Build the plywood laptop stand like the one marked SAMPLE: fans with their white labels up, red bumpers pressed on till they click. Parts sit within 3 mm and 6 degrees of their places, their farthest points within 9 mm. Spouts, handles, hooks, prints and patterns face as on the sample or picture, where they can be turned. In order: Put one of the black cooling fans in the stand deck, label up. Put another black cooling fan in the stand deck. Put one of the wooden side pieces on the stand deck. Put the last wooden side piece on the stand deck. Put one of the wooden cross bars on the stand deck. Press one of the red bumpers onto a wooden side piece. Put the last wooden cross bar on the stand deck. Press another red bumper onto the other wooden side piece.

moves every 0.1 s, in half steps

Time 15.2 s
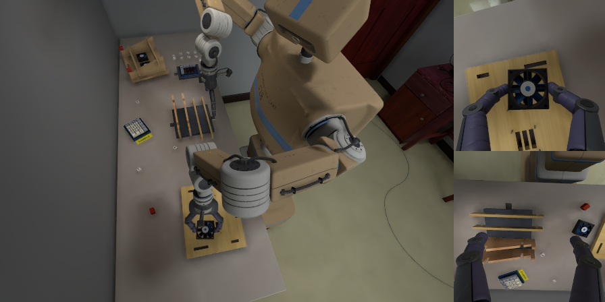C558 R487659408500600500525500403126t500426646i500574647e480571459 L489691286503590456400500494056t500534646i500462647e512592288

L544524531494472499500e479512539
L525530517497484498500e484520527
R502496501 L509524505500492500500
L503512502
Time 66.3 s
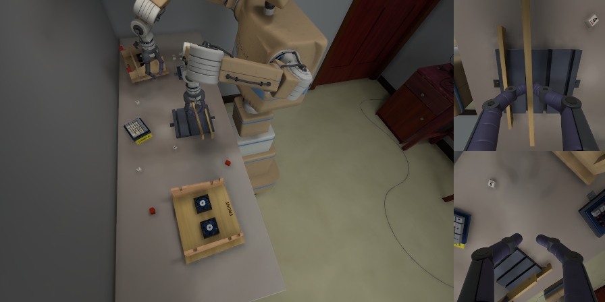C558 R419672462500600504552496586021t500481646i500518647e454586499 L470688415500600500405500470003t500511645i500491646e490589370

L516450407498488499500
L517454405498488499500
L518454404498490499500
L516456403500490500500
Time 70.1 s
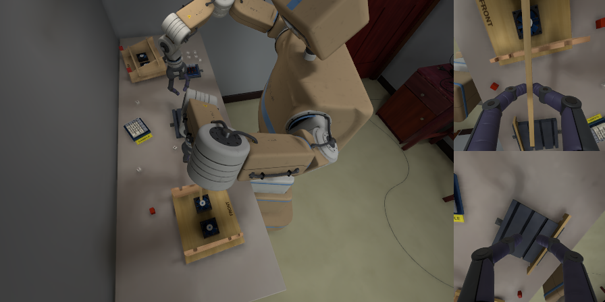C558 R452672435501600504575496566021t500481646i500518647e497587460 L480672339500600500401500486003t500511645i500491646e500579294

hold
hold
hold
L499494483500498500500
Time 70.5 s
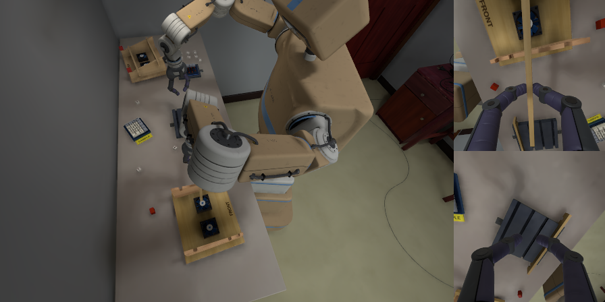C558 R452672435501600504575496566021t500481646i500518647e497586460 L480672339500600500401500486003t500511645i500491646e500579294

L496492460500496500500
L492490432500492500500
L488490414501490498500
L486490403499488497500
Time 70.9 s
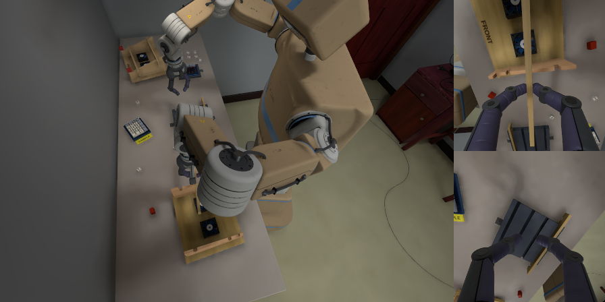C558 R452672435501600504575496566021t500481646i500518647e497586460 L478671327500600501402500481003t500511645i500491646e505580284

L487492401499488497500
L487494404498488499500e533508452
L486500406500488500500e531510460
L486512410498488499500
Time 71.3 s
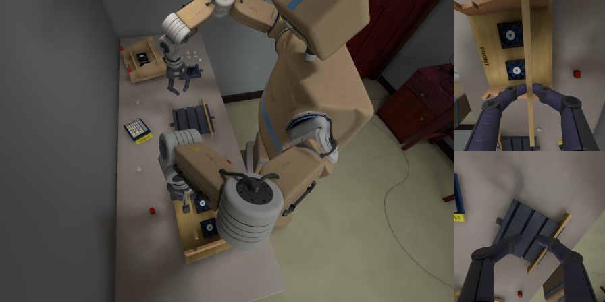C558 R452672434501600504575496566021t500481646i500518647e497586460 L474671304502600502404502472003t500511645i500491646e512582273

L488526418498490499500
L494532448497492501500
L499532478
L501518498
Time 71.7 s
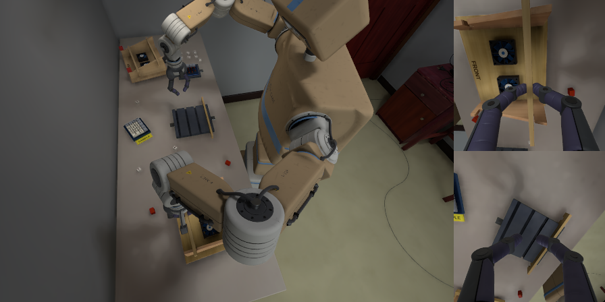C558 R452672434501600504575496566021t500481646i500518647e497587460 L472677295502600501406502467003t500511645i500491646e514587268

L502506504
L502498504
hold
hold
L502502504
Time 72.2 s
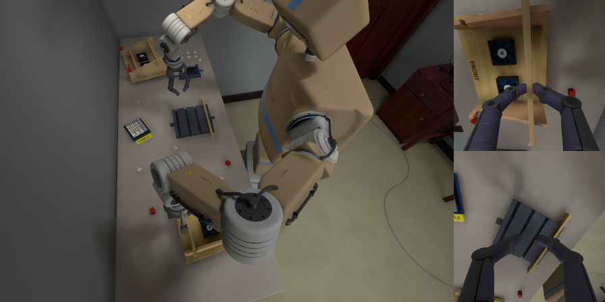C558 R452672434501600504575496566021t500481646i500518647e497587460 L472678295502600501406502467003t500511645i500491646e514588268

L502510504
L502516504
L503518502
L503520502
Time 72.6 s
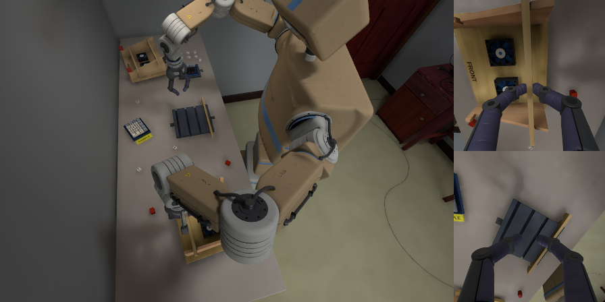C558 R452672434501600504575496566021t500481646i500518647e497587460 L472681295502600501406502467003t500511645i500491646e513589269

L503518502e492522498
L502518501
L503514502
L503508502
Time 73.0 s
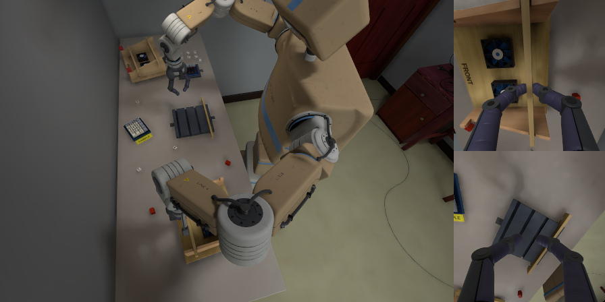C558 R452672434501600504575496566021t500481646i500518647e497587460 L472686295502600501406502467003t500510645i500491646e512593268

hold
hold
hold
L502500501501500498500
L502506501
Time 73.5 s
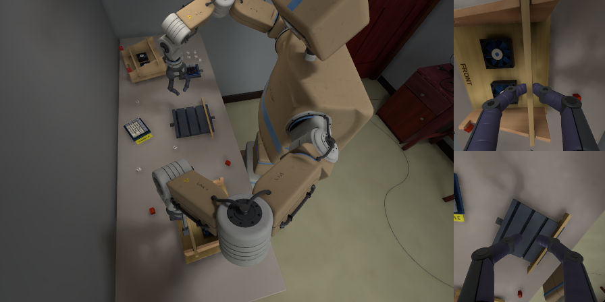C558 R452672435501600504575496566021t500481646i500518647e497586460 L472686295502600501406502467003t500510645i500491646e512593268

L501512503
L501512503
L502508504
hold
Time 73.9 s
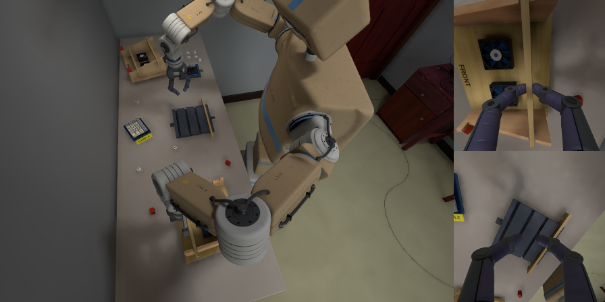C558 R452672435501600504575496566021t500481646i500518647e497587460 L472688295503600501406503467002t500510644i500491645e511594268

hold
Li500528484
Lt500485493i500522489
L503504502t500495498i500508497
R504498500 L503502502t500501500i500499500
R517498499499506502500 L503500502t500503500i500497500
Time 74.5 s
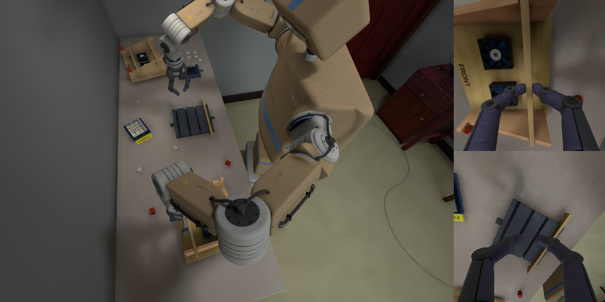C558 R452672434501600504575496566021t500481646i500518647e497587460 L472688295503600501406503467006t500512645i500489646e511594268

R534496494499514502500 L503494502t500505500i500496500
R552496491497522501500 L502476504t500513501i500488500
R566496486497530501500e509484536 L498458503t500511501i500488500
R574498486497532501500e509486536 L473448510505496503500t500507501i500491501
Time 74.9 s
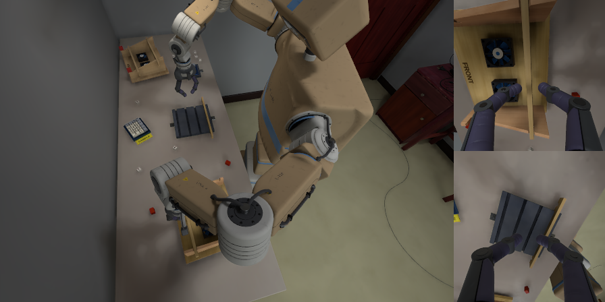C558 R462672432500600503585498552021t500481646i500518647e498585467 L472683295502600501406503467028t500523646i500479646e512592268

R576498485497532501500e507494532 L444450516510494506500
R574498486496534500500e508490526 L415474522514492508500
R569498485496532500500e509488517 L403504526514492508500
R557498487497526501500e506492510 L398526527515492509500
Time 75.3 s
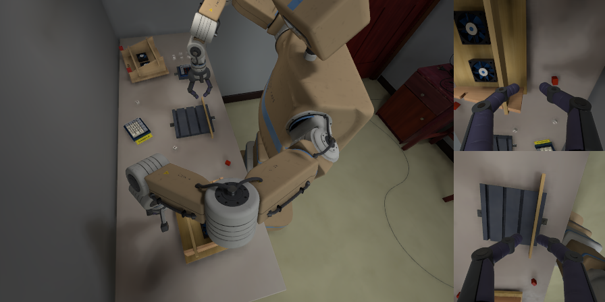C558 R475672429499600501594500534021t500481646i500518647e500582473 L456679299498599510407502463031t500524646i500476647e506591274

R539498493498518499500e501500505 L401538525514492511500i500501500
R522498499 L407552524514492511500
R509498501 L420560520514492511500
L450558514511494509500
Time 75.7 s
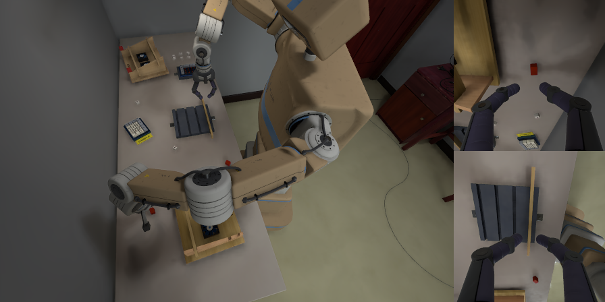C558 R480672428500600500596500526021t500481646i500518647e500581474 L436691304491597521410501457030t500524646i500477647e496601285

L478548506506496506500
L499526502
L503508502
L503498502
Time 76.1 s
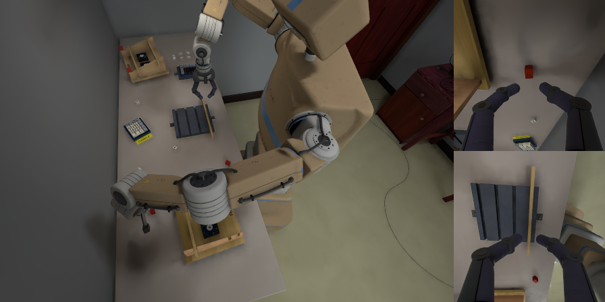C558 R480672427500600500596500527021t500481646i500518647e500581474 L434696305490597523410500457030t500524646i500477647e495607287

hold
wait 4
L504496500
hold
hold
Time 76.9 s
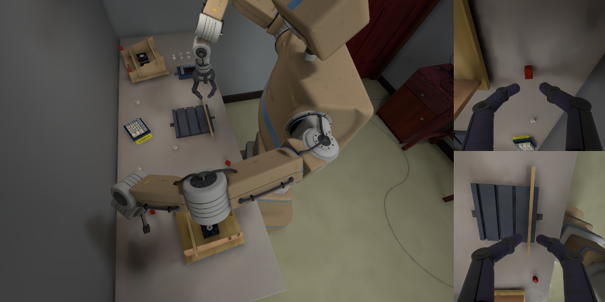C558 R480672427500600500596500527021t500481646i500518647e500581474 L434696305489597522410500457030t500524646i500477647e495607287

hold
L505512503500498500500
L504528505
L505540503
L505540503
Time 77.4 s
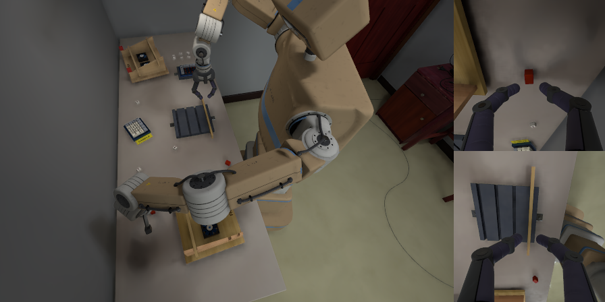C558 R480672427500600500596500527021t500481646i500518647e500581474 L434702305490597523410501456030t500524646i500477647e494610287

L503532502
L503522502
L503510502
hold
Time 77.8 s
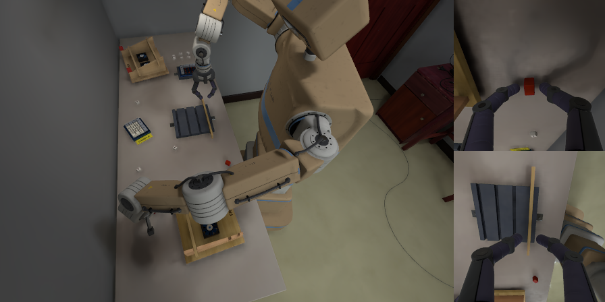C558 R480672427500600500596500527021t500481646i500518647e500581474 L434707305490597523410501456030t500524646i500477647e494614289

hold
hold
Lt500489500i500511500
Lt500495499i500508498
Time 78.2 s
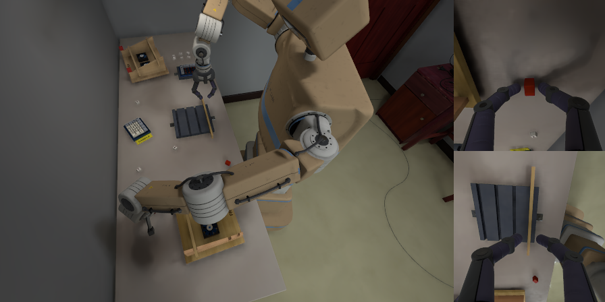C558 R480672427500600500596500527021t500481646i500518647e500581474 L434707305489597523410500456021t500519646i500481647e494614289

Lt500497500i500504500
Lt500496500i500505500
Lt500496501i500503501
Lt500496500
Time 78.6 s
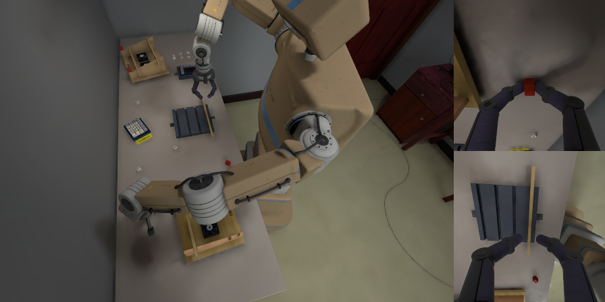C558 R480672427500600500596500527021t500481646i500518647e500581474 L434707305489597523410500456014t500516646i500485647e494614289

Lt500495498i500509497
Lt500488494i500520490
R504510500 L503484502t500485493i500524488
R504532500 L503460502t500488494i500520490
